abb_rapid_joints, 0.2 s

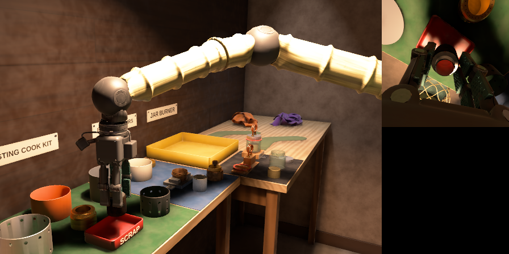R joints 107 -4 66 68 -64 -74 -130, 792 263 970, 0 1 -100, 27 -96 0, 43. Torso joints 628. Base. Camera 320 854 1298, 42 -88 -22, -90 -43 1
MoveAbsJ [107.4,-4.4,66.0,68.5,-63.7,-73.9,-129.9], vmax, fine, tool0;
g_MoveTo 43.4;
Set_torso [628.1];
Set_base [0.0,0.0,0.0];

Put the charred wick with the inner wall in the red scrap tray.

MoveAbsJ [106.7,-4.6,65.2,68.5,-64.0,-72.8,-129.9], vmax, fine, tool0;
g_MoveTo 41.6;
Set_base [0.1,0.0,0.0];
